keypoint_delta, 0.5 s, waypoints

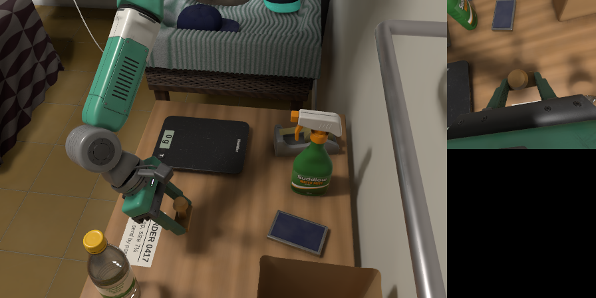R -105 679 433, 56 83 -7, -12 0 -99, 53. Camera 1549, -2 75 66, 100 3 0

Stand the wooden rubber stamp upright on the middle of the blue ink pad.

R696497506504502468487500491
